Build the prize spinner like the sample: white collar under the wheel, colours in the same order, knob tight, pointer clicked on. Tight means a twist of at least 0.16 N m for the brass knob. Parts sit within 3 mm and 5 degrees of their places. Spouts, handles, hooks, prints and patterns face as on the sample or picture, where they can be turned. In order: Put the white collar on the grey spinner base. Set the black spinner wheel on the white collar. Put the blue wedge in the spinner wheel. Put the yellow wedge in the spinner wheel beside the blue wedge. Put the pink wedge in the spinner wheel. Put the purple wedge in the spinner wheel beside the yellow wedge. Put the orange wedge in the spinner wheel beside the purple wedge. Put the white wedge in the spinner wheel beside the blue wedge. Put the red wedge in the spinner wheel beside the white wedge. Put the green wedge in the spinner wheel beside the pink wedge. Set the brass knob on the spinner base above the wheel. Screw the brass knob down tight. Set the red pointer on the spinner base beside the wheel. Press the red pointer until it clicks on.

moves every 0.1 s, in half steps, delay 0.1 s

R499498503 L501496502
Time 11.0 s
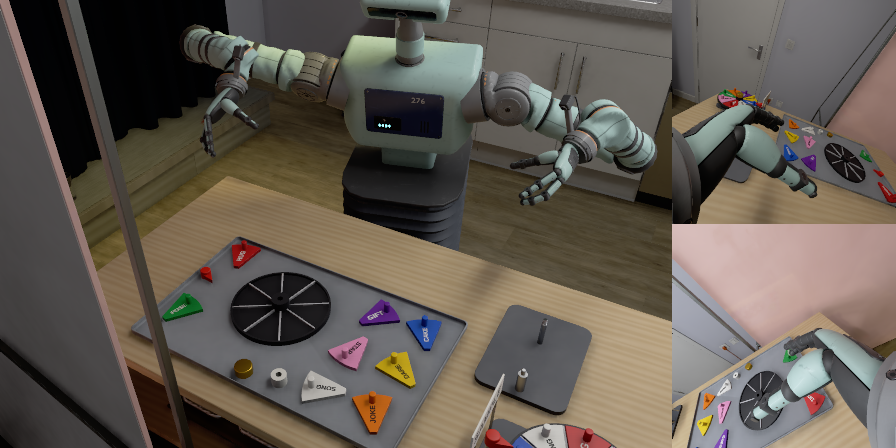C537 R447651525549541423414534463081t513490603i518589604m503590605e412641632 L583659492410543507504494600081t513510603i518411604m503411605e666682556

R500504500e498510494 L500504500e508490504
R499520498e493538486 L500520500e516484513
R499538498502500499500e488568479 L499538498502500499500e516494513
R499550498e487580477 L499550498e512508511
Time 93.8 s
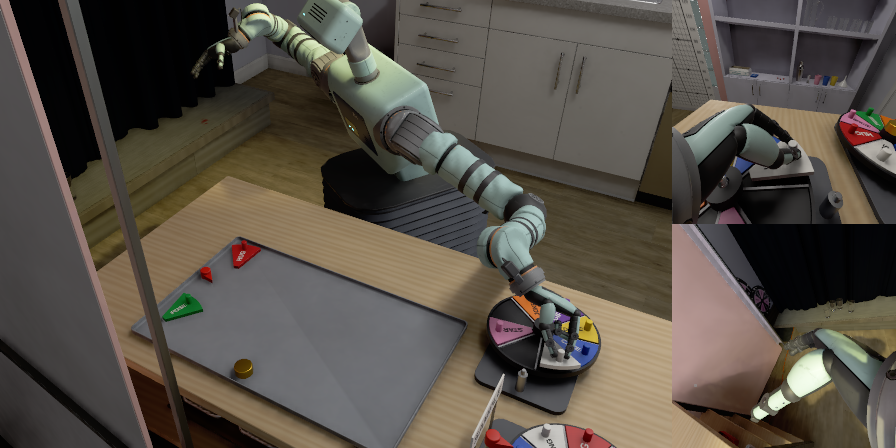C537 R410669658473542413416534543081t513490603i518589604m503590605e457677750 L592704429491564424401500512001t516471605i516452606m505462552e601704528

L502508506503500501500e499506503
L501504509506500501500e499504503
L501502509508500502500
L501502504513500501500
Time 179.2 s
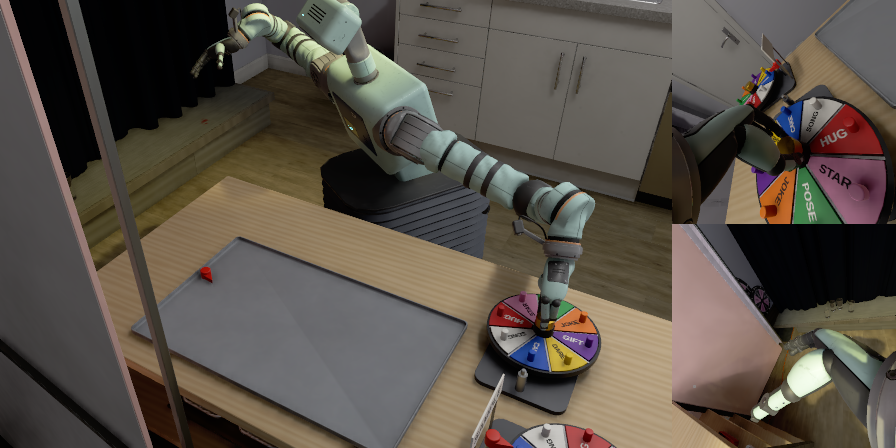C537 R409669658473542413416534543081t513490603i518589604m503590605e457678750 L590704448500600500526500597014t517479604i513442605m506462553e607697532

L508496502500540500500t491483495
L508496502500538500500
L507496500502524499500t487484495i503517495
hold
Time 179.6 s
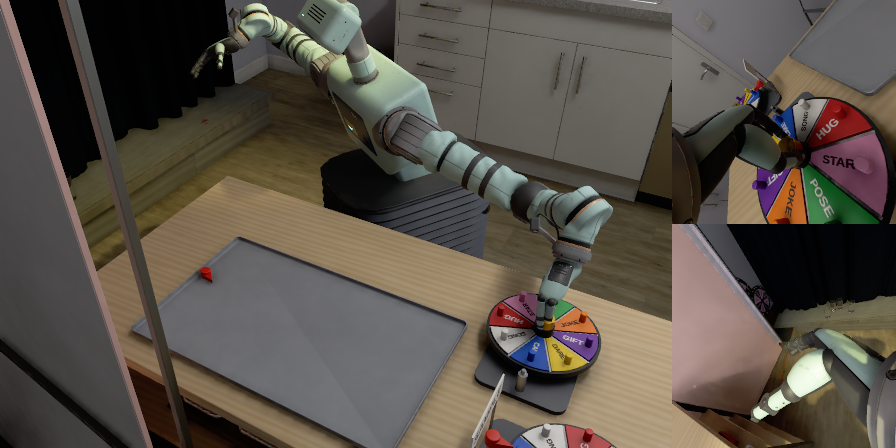C537 R409669658473542413416534543081t513490603i518589604m503590605e457678750 L590704448500600500551500586012t521477604i512442605m506462553e605696530

hold
L503498501500500500500t486484494i504518494
hold
hold
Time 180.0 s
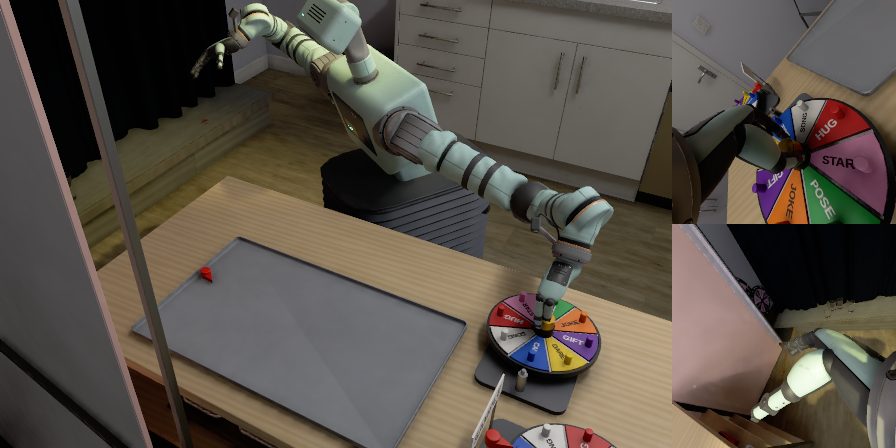C537 R409669659473542413416534543081t513490603i518589604m503590605e457678750 L589704449500600500552501585011t518477604i516446604m506462553e605696530

Li500512496
hold
Lt493490497i499507498
L513496498502496499500t498498500i500502500
L515496497502494499500t500501500i501500500
L513496498502492499500t500501500i501500500
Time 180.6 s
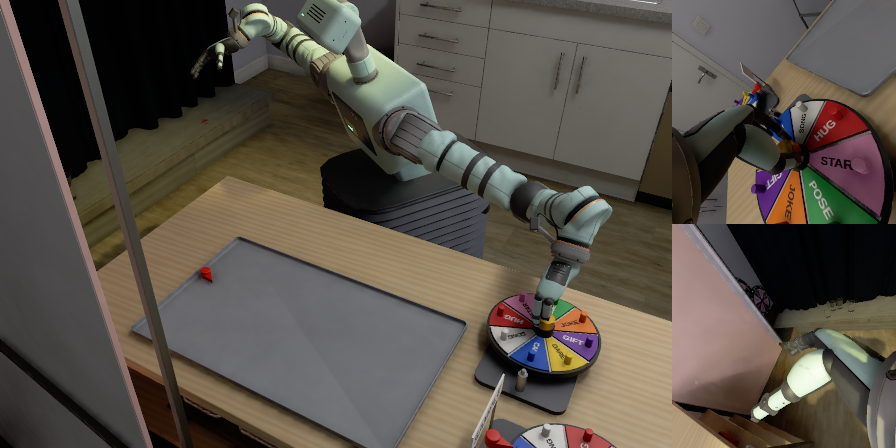C537 R409669659473542413416534543081t513490603i518589604m503590605e457678750 L589703449500600500552500586011t518478604i515445604m506462553e605696530

L512498499500492500500t498502500i500499500
Lt497502500i500499500
Lt496508500i499494500m500501502
Lt494509500i498493500m500501506
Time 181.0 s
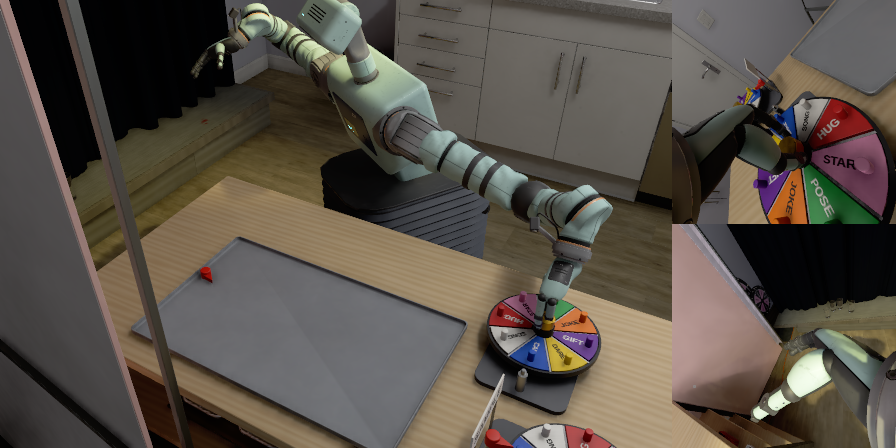C537 R410669658473542413416534543081t513490603i518589604m503590605e457678750 L591703448500600500548501588018t519481604i517440605m506462553e605696530

Lt495507500i498492500m500502506
L499496503t496503500i497495500m500501506
L498490504t498500500i498499500m499500504
L495474503m499499503
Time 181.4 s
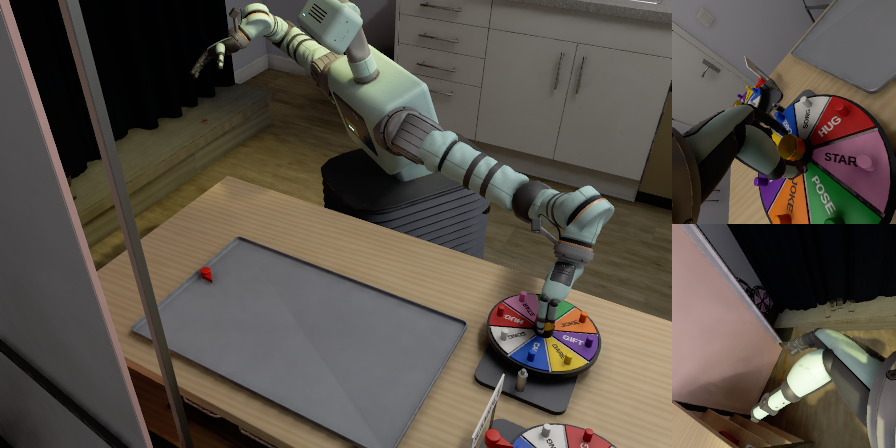C537 R410669658473542413416534543081t513490603i518589604m503590605e457678750 L591704448500600500548500588028t514489604i514432605m506464559e605696530

L485464506t499496500i499504500m500499502
L460466513501502502500t500496500i500502500
L434472521502504503500t500499500i500501500m500500501
L416484526503508505500t500498500i500502500
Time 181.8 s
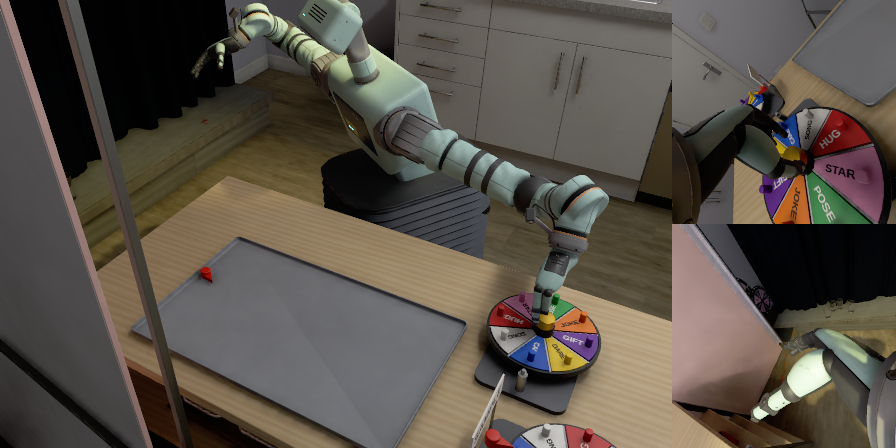C537 R410669658473542413416534543081t513490603i518589604m503590605e457678750 L584697450499600500549500587024t513486604i513435605m505463562e606692530

L408494529506512508500t500494499i500507499m500500499
L404496529508514512500t500501500i500501500m500500501e489504488
L403498528509516513500t500501500i499500500m500500501
L403500528510518515500t500502500i500498500m500500501
